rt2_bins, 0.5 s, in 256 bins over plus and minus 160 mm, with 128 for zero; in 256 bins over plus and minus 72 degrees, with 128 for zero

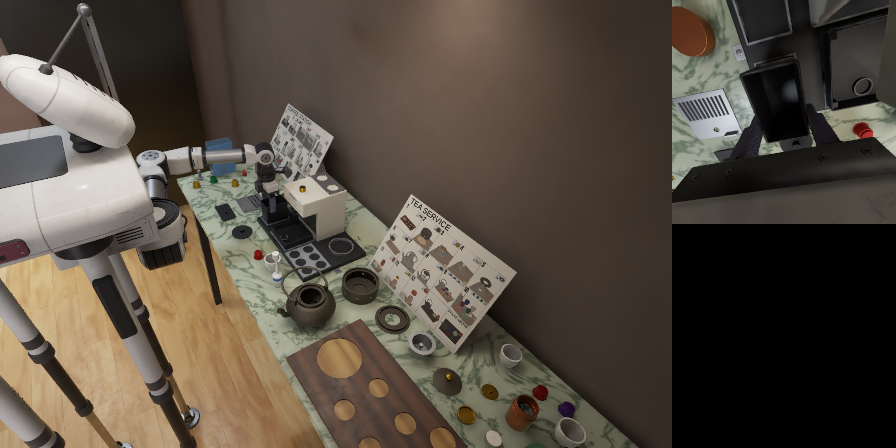R 665 281 95, 0 0 -100, -1 -100 0, 57. Base. Camera 196 -851 964, 45 64 -62, 84 -55 4

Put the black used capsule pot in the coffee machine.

0 128 128 119 128 128 128 136 128 128 128
